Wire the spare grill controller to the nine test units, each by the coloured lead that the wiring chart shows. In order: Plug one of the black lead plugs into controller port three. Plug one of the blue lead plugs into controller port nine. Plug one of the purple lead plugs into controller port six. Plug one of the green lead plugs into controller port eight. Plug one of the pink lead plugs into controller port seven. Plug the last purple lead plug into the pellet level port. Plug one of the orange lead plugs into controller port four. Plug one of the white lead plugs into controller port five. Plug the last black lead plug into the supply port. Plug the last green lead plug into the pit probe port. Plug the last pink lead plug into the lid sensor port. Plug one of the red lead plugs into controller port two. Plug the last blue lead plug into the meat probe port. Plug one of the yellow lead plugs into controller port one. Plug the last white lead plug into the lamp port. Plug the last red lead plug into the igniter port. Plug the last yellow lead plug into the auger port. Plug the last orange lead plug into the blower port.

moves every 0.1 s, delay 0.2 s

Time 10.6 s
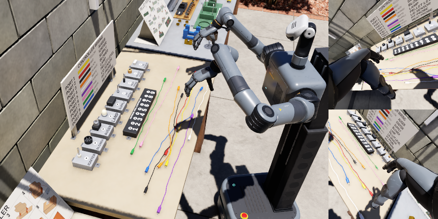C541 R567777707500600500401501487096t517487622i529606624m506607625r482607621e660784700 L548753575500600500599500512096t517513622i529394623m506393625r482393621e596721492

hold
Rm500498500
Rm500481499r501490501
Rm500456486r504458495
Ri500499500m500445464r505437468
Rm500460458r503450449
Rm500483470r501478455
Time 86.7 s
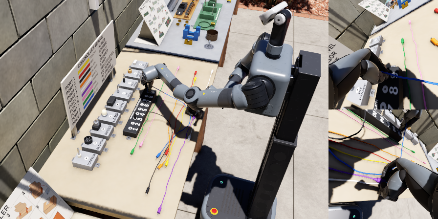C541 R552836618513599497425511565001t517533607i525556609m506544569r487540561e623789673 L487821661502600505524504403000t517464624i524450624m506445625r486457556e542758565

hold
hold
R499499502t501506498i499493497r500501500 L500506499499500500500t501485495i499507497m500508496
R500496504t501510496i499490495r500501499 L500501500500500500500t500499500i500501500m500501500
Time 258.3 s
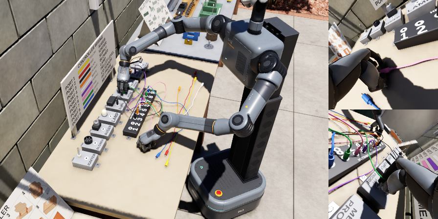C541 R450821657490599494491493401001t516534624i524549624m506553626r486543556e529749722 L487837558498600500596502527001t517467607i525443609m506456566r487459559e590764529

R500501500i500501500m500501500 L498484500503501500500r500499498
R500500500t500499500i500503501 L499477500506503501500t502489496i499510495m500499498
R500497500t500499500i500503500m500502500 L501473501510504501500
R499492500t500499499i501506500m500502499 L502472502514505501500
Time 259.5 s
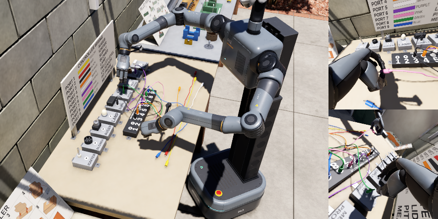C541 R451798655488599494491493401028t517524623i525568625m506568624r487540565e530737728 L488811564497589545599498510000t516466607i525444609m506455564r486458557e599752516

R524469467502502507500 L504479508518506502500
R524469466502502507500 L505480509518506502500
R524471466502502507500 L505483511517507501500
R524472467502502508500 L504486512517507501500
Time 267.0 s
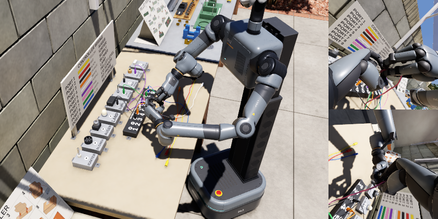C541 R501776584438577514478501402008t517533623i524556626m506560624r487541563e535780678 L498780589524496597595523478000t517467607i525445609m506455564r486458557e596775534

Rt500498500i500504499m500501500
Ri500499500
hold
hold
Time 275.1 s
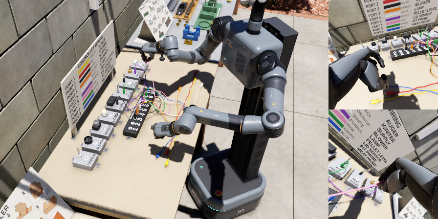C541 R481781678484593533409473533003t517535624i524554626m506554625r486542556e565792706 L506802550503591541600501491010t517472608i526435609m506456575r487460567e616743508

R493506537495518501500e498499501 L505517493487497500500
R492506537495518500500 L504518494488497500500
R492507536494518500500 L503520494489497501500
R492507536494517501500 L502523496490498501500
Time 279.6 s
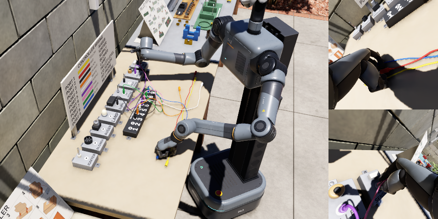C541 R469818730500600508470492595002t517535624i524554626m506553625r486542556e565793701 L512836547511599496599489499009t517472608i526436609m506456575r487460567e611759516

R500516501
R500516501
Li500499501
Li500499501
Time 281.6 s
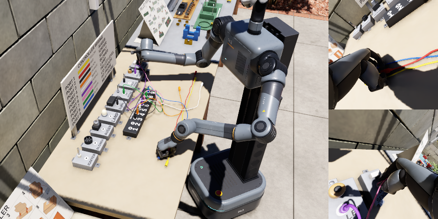C541 R469820730499600509470491595002t517535624i524554626m506553624r486542556e565794701 L512836546511599496599488499001t517467608i525444609m506456571r487460563e611759516

Lm500500497
hold
Lm500500498r500499499
hold
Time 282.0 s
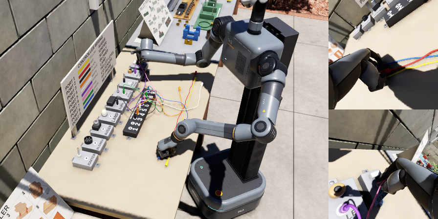C541 R469820730499600509470491595002t517535624i524554626m506553624r486542556e565794701 L512836546511599496599489499000t517466607i525444609m506456567r487460560e611759515

R500511501t503528488m500487493 Lt501496498i499506497r500499499
R500506501500500500500t502520492i499490495m500493495r500500502 L498498501t501492497i499509495
R500501500t501503498i501505500m500505499r500498506 L498495501t502490496i499511494m500500499r500499499
R500500500t500492500i501509499m500513500r500499507 L498490501501500500500t502491497i499509495r500499499
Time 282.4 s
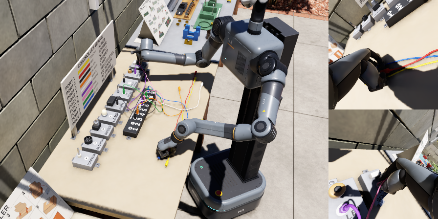C541 R469820730499600509470491595002t517535624i524554626m506553625r486542556e565794701 L512836546512599496599488499000t517466607i525444609m506456565r487458559e611759515

R500499501t500490500i501513499m500514500 L499485501503501500500t502494498i500507496m500499498r500499498
R500496501t500489501i501511499m500511501r500499505 L500481499505501500500t502495498i500506497
R500491500t500495501i501506500m500504501 L500479499508501501500
R500480500t500499500i500501500 L499479501510501501500
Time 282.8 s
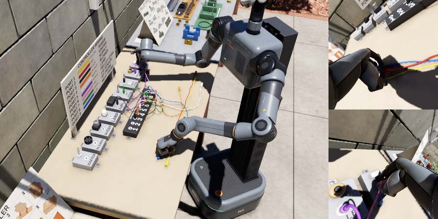C541 R469820730500600509470492595021t517528623i525565625m506566624r487541564e566794701 L512831547512599499599488498000t516466607i525444609m506455564r486457557e612757514

R500469500m500499500 L499481503511502500500
R500460498500499500500e489495506 L498482506511502500500
R501456496501498500500e488494507 L497483507512502500500
R502460489502495500500e492495505 L496483508512502500500
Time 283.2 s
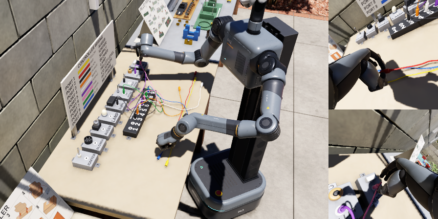C541 R469809730499600509470491595026t517526623i525568624m506568625r487540567e564793702 L512822548511599513599489494000t517466607i525444610m506455563r486457556e614752511

R504468480503491500500 L497484508512502500500
R506477471505486499500 L497484508513502500500
R507482466506484499500 L497484508513502500500
R507484464506483499500 L497484508512502501500
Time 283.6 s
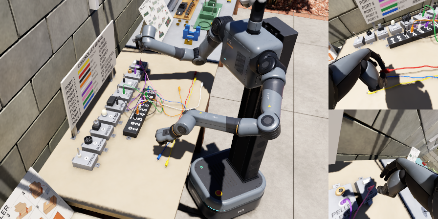C541 R470793723498599513460488591026t517526623i525568624m506568625r487540567e561791704 L510815552511595530599491490000t517466607i525444610m506455563r486457556e614748510

R507484464505483499500 L497485508512502501500
R507484464505483499500 L497485509513502500500
R508485464506483499500e502499505 L496484509513502500500
R508485464506482499500 L496485508512501500500
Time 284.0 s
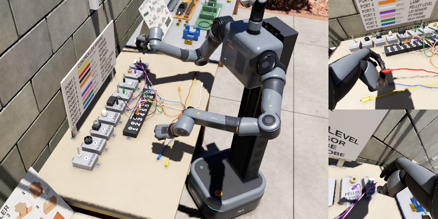C541 R474786708495598521438480576026t517526623i525568624m506568625r487540567e564792704 L509808556511587547599495485000t517466607i525444610m506455563r486457556e614747510

R507484464505482499500 L497485508512501500500
R507484464505483500500 L497485509512502500500
R507484464506483500500 L497486509512502500500
R508484464506483499500 L496488510513502500500
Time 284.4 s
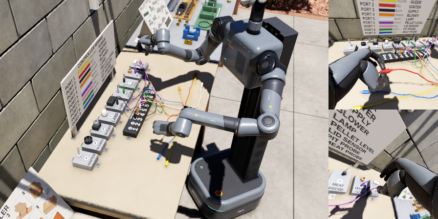C541 R477779692489596528420475555026t517526623i525568624m506568625r487540567e564792705 L507801561512577562598498482000t517466607i525444610m506455563r486457556e613749511

R508485465506483499500e491499493 L496490511513502500500
R507486465505483499500e495504483 L496491511512502501500
R507488465505483499500e498508474 L496492512512502501500
R508491465506483499500e502509471 L496493512513502500500
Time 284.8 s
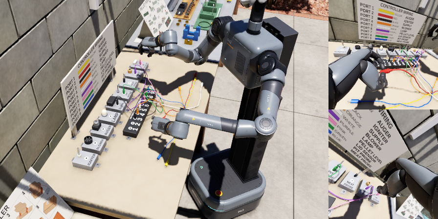C541 R481772677482593533409471531026t517526623i525568624m506568625r487540567e561791704 L505795566514564575598502479000t517466607i525444610m506455563r486457556e611753513

R508494465506483499500e505509471 L496493512513502500500
R508495465506483499500e508508471 L496493512512502500500
R508496465506483499500e508506473 L496493512512502500500
R507496465505482500500e503503482 L496493512512501500500
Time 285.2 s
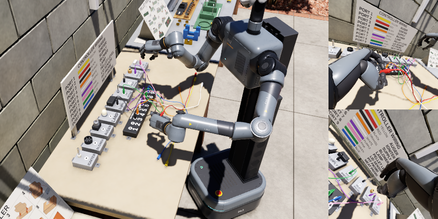C541 R484768662474590536404471503026t517526623i525568624m506568625r487540567e561795692 L503791571516549586597508477000t517466607i525444610m506455563r486457556e608759516

R507496465505482500500e497500491 L496493512512501501500
R508496465506483499500 L496493513513502501500
R508496465506483499500 L495493513513502500500
R507496465505483499500 L495494513512502500500
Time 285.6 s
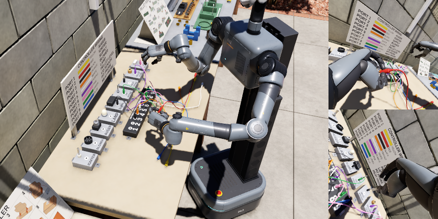C541 R488766646465586536407472476026t517526623i525568624m506568625r487540567e562796684 L502787577518533593596513477000t517466607i525444610m506455563r486457556e605764521

R507496465505482499500 L496493513512502500500e491508511
R508496465506482499500 L496493513512502500500
R508495465506483499500 L495493513512501501500
R507495465505483499500e485493493 L496493513512501500500
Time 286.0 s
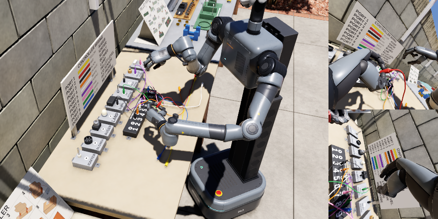C541 R491764631457583534417477450026t517526623i525568624m506568625r487540567e558795681 L500784582521515597596517477000t517466607i525444610m506455563r486457556e601769526

R507496466505482500500e484491495 L497494512511502500500
R507496466506482500500e486493492 L497496509508502500500
R508496466506483499500e487493486 L498497506506501500500e496507510
R508495465505483499500e485491487 Le499505506
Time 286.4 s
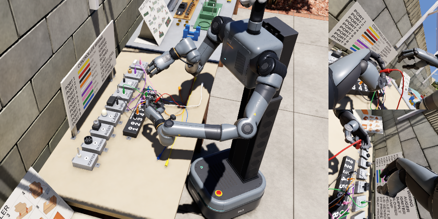C541 R494762615449581529433483428026t517526623i525568624m506568625r487540567e552792677 L498780588523499597595522477000t517466607i525444610m506455563r486457556e597773532

R508495464505482499500e482488490
R507494465505482499500e480486492 L500499500
R507495466505483499500e483487488
R507496468505483500500e485487488
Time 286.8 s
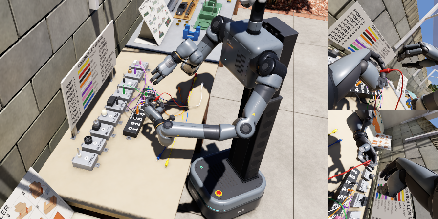C541 R498760600443579523453492412026t517526623i525568624m506568625r487540567e545788672 L498779588524495597595523478000t517466607i525444610m506455563r486457556e596775535

R507496470505484500500e481484493
R505496477504488500500e484485495
R503497486502493499500
R502499493
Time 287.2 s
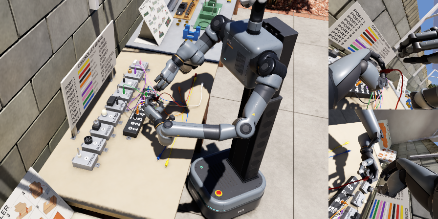C541 R501759586439577516475500403026t517526623i525568624m506568625r487540567e537781667 L497779589524495597595523478000t517466607i525444610m506455563r486457556e596775535

R501500498500499500500
hold
hold
R499506501499500499500
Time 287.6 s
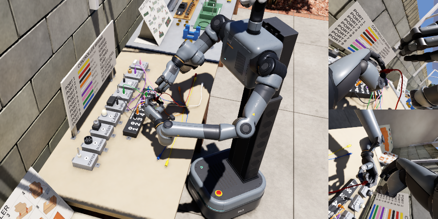C541 R501758583438578514480502402026t517526623i525568624m506568625r487540567e535779665 L497779589524495597595523478000t517466607i525444610m506455563r486457556e596775535

R498512502499500498500
R497519503499500497500
R496524503498499497500
R497524503498499497500
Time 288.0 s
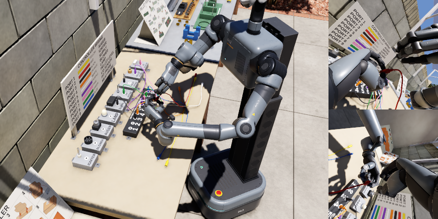C541 R501762584440579513480501402026t517526623i525568624m506568625r487540567e536780667 L497779589524495597595523478000t517466607i525444610m506455563r486457556e596775535

R499521502
R501516501499500499500
R502512500
R502509499
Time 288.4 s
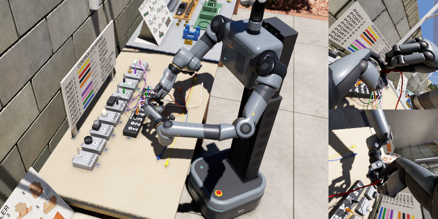C541 R500772585443581511481500402026t517526623i525568624m506568625r487540567e540784672 L497779589524496597595523478000t517466607i525444610m506455563r486457556e596775535

R501506499
hold
hold
hold
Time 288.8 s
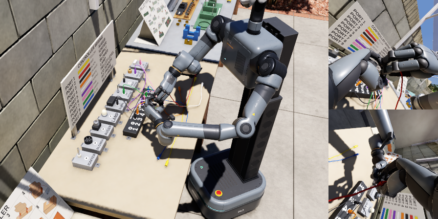C541 R500775584443582511481499402026t517526623i525568624m506568625r487540567e542786674 L497779589524496597595523478000t517466607i525444610m506455563r486457556e596775535

R501500501t500504500i500496500m500494500
hold
R501501500t500504500i500496500m500494500
Rt500504500i500495500m500494500
Rm500494500
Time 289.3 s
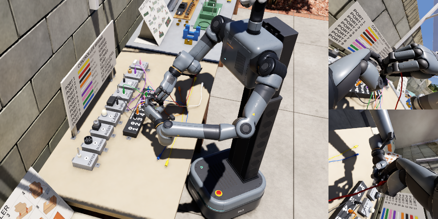C541 R501776585443582511481499402018t517529623i525564625m506563625r487540567e542786675 L497779589524495597595523478000t517466607i525444610m506455563r486457556e596775535

Rt500504500i500495500m500494499
Rt500504500i500495500m500494499
Rt500499500i499494500m500494500
Ri499494500m500499500
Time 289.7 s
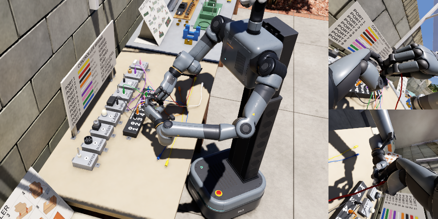C541 R501776584443582511481499402010t517532624i525560625m506557625r487540567e542786675 L497779589524495597595523478000t517466607i525444610m506455563r486457556e596775535

Ri499493499m500500499 Lt501495498
Ri499492499 Lt501494498i499507496
Ri499491498 Lt501492497i499508495
R500500501t500504499i500495498m500497499 Lt502491496i499509494
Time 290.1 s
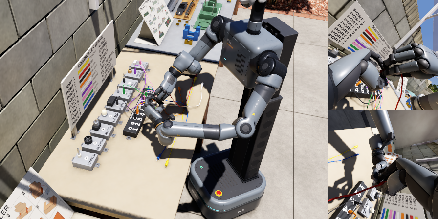C541 R501776584443582510481499402009t517530624i524556626m506556625r487540567e542786675 L497779589524495597595523478000t516466607i525444610m506455563r486457556e596775535

Rt501511497i499493496m500494497r500501498 Lt503490496i499510494
Rt502518495i499489495m500491496r500500497 Lt503490495i499511493
Rt502518494i499488495m500491496r500500497
Rr500500497
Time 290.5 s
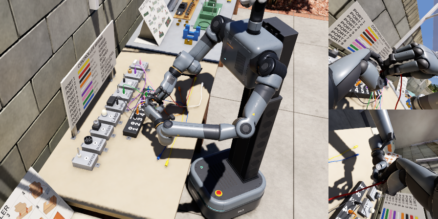C541 R501776584443582510481499402005t517533623i524555625m506555624r487540565e542786675 L498779589524495597595523478000t515466607i525445610m506455563r486457556e596775535

Ri499487495r500500497
Rr500500497
Rt501515495m500491495r500500497
hold
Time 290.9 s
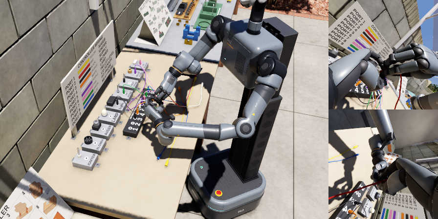C541 R501776584443582510481499402003t517535623i524554625m506554625r487540561e542786675 L498779589524495597595523478000t515465607i525445610m506455563r486457556e596775535

Rr500501497
hold
Lt503492497i499510494
Rr500501499 L499500500t502496499i500504498
L499499501t500501500i500499500
L499499501t500501500
